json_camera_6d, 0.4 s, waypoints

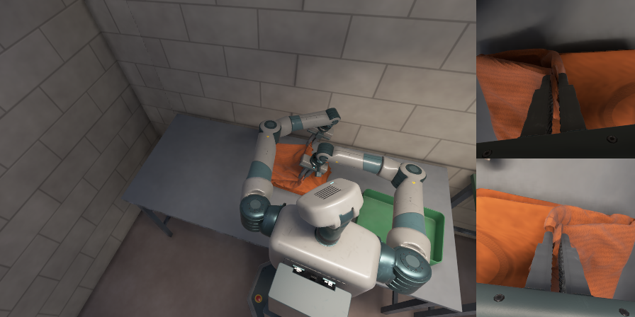R 344 97 1361, -19 49 85, -93 -37 1, 9. L 416 -83 1479, -19 49 85, 93 37 0, 9. Base. Camera 1342, -10 -57 -81
{"right": {"position": [0.344, 0.097, 1.361], "rotation": [-0.320, 0.792, -0.520, -0.929, -0.370, 0.007], "gripper": 0.009}, "left": {"position": [0.416, -0.083, 1.479], "rotation": [0.317, -0.792, 0.522, 0.929, 0.370, -0.003], "gripper": 0.009}, "base": [0.000, 0.000, 0.000]}

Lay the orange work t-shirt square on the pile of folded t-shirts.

{"right": {"position": [0.376, 0.125, 1.383], "rotation": [-0.319, 0.796, -0.515, -0.918, -0.395, -0.042], "gripper": 0.002}, "left": {"position": [0.447, -0.055, 1.502], "rotation": [0.317, -0.793, 0.521, 0.918, 0.395, 0.043], "gripper": 0.006}, "base": [0.000, 0.000, 0.000]}
